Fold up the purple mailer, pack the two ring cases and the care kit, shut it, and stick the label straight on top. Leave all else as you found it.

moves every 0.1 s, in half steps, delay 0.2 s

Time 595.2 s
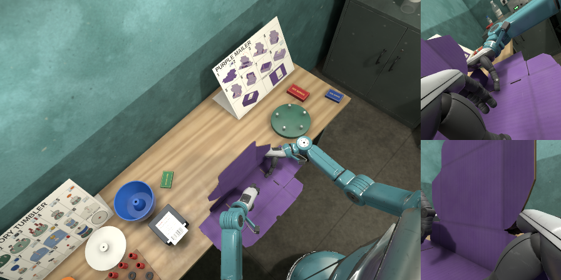C563 R518809364441555442420455539076t518502624i521593625m504593626e611788331 L515802328520596522475526407047t515484624i521422626m504422625e494774222

Rt483493497 L599510480537454482500t500501500
Rt482493497 L597512481537454484500
Ri501500500 L580524483530458486500
Rt481493497 L558540489521468490500
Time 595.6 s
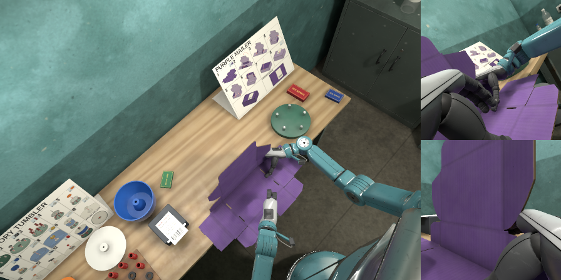C563 R518809364440555442420455539076t518502624i521592625m504593626e611788331 L538803324519580556515554417050t515486624i521421626m504421625e520796208

R497518495t481493497 L537556498512482494500
Rt481494496 L519566506
R497520495t481494496 L503560515500498500500
L492544519
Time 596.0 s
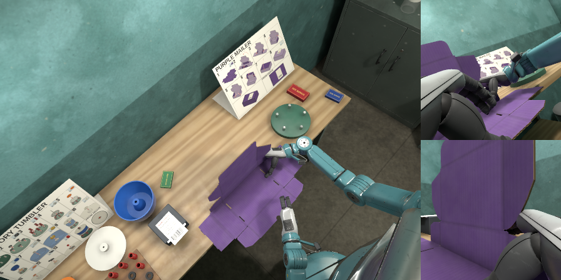C563 R518809364440555442420455539076t517502624i521593625m504593626e611788331 L547813323513573567530561427050t515486624i521421626m504421625e545803201

R499518496t480495496 L480522524
Rt480496497 L473504527
Rt480497497 L476484523
Rt480497496 L484468517
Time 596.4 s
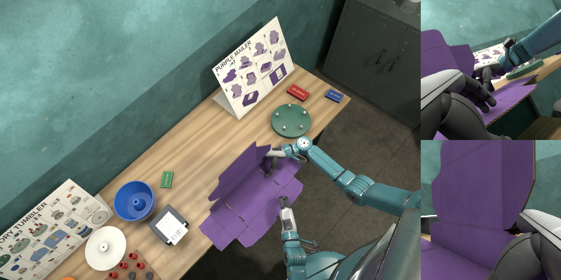C563 R518809364440555441420455540076t517502624i521593625m504593626e611788331 L544818327513573567530561427050t515486624i521421626m504421625e543803206

Rt480498496 L487454513
L487448513
L479444520498492502500
Rt483494497i500499501 L474442525495482503500t499496500
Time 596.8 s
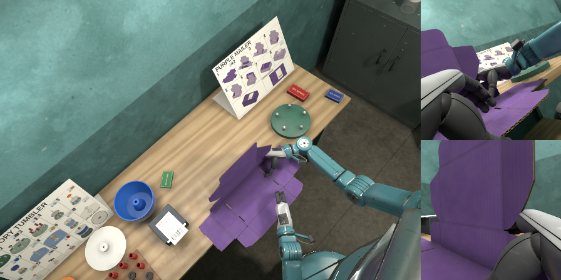C563 R518809364440555442420455539073t514505623i521593625m504593626e611788331 L541810330513574566530561427054t516489625i521421626m504421625e539802209

Rt485493497 L468448534490470508500t499494500e539502562
Rt485492497 L462462539485458511500t500493500e542496577
Rt486491497 L455474543488464508500t500492500e508490574
Rt489489497 L450490548495480505500t500490499e458484558
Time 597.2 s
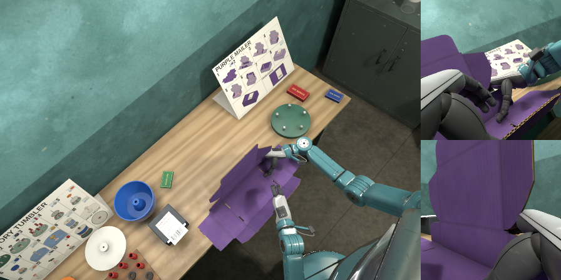C563 R517809363440555442420454539072t514507623i521594626m504593626e611788331 L536801335500577564539559429056t515491625i521421626m504421625e546802221

Rt491487497i500498500 L450508548498494502500t500489499e433480542
R500518498t494486497 L455522543e438480529
Rt491486497 L463528535t499491500e458484521
R503520497t497485497 L471530528e478490514
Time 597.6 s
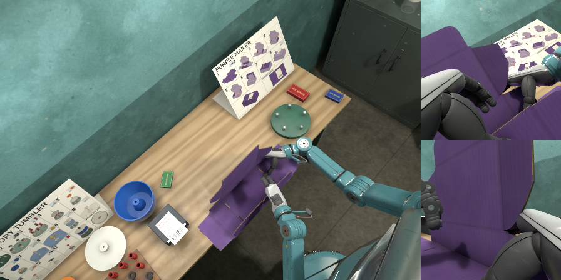C563 R517809364440555442420454539071t515507623i521593626m504593626e611788331 L525800345490580559547556432053t516488624i521421626m504421625e536799231

Rt494485497 L487516511t499492500
Rt495483497 L503502495t499490499
Rt495483497i501499500 L519492478t498490499
R501518496t492484497 L535482465t498493499i500499500m500499500e511512472
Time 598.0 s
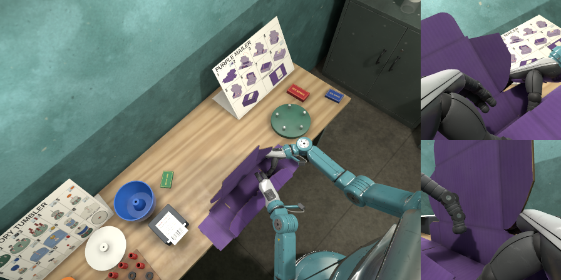C563 R517809364439555443421453539071t517506623i521592626m504593626e611788331 L523801347491580559547556432052t516487625i521421626m504421625e534798232

L531472456497500497500t498498500i500498500e491504475
Rt492485497 L513462452490500490500t499499500i500501500m500501500e460492487
R503520495 L483456449486498480500t499504500i500497500m500497500e420474492
L454456442481496475500t499502500i500501500m500501500e408466491
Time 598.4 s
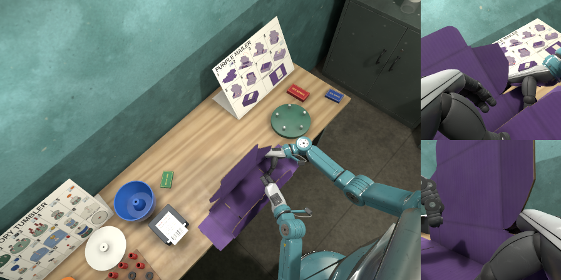C563 R517809364440555443420453539072t518505623i522592626m504593626e611788331 L529795338493582557549553431046t515481624i521420626m504420625e531798228

Ri500500499 L430470439483496478500t500509500i500496500m500495500e422470474
L418490438488498483500t501504500i500501500m500501500
Ri499501500 L409504440491496486500t501508500i500495500m500495500
L409506440492496488500t501502500i500500499m501500500
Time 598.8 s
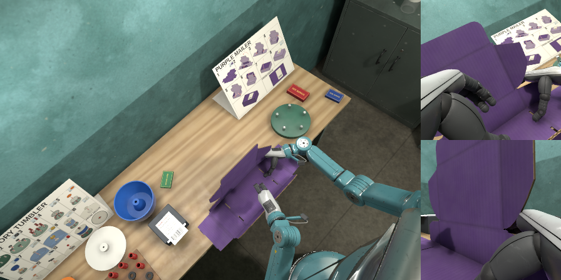C563 R517810364440555443420454539072t518505623i522592625m504593626e611788331 L519788328503587549557539428053t514486624i521418626m504418625e515793222

L411508441494496488500t500506500i500495500m500494500
L409508440494494488500t500501500i500499500m500499500
L409506442494494488500t500506500i500494500m500495500
Ri500499500 L409506442492494488500t500501500i500499500m500500499e461460438
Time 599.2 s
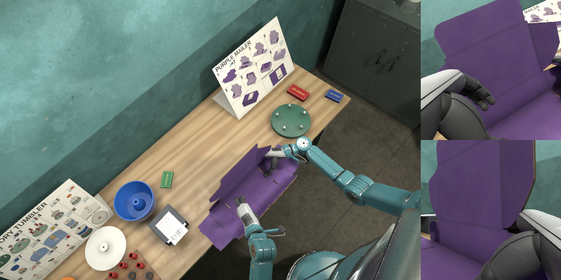C563 R517810364440555443420454539073t518505623i521593625m504593626e611788331 L500790315510589545562530428062t515491624i521415625m504414625e507788209

L409508442493494486500t500505500i500495500m500495500
L408510446495494487500t500501500i501500500m500499500
L416524471496496491500t500506500i500495500m500495500
L426540501497498495500t500501500i500499500m500499500
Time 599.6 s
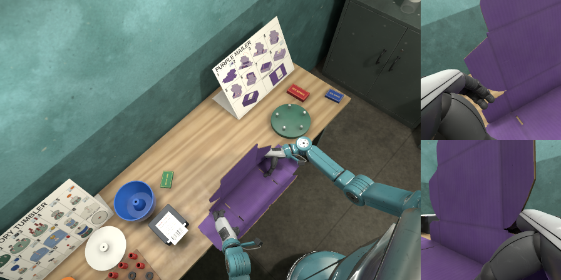C563 R517810364440555443420454539072t518505623i521593625m504593626e611788331 L481791303516589542568521429069t515495624i521411625m504411625e499780197

L438552531t500505500i500495500m500495500
L449556546t500501500i500499500m500499500
Ri501500501 L461550546t500504500i500496500m500496500
L471540538
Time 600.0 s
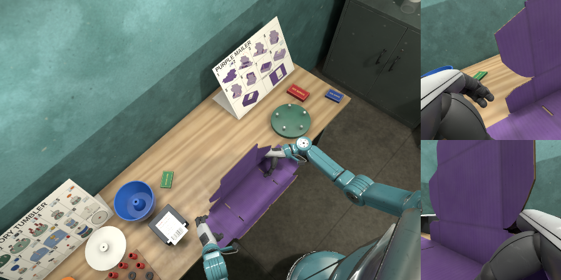C563 R517810364440556443420454539072t518505623i521593625m504593626e611788331 L467799304519589540569517430076t515499624i521407626m504407625e498779202

L482524525
Ri500498500
Rt494492500i499500500
Rt496500502i500498500m500498500
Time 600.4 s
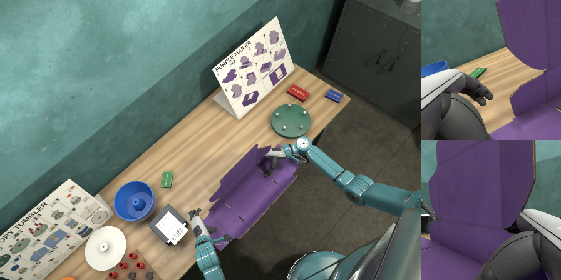C563 R517810364440556443420454539073t519505623i521593626m504593626e611788331 L461806310519589540569517430082t515502624i521405626m504405625e498780208

Rt497505502i500495501m500497500
Rt496502501i500496501
Ri500496500m500497500
Rt495498500i500498500 L498502502
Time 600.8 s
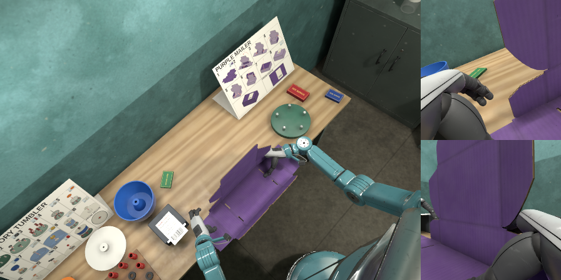C563 R518810364440556443420454538066t521510625i521591626m504590626e611788331 L461806311519590540569517430082t515502624i521405626m504405625e498780208

R497516495t495496500i500499500
L498502502
Rt494495500i500500499m500501500
R499518494
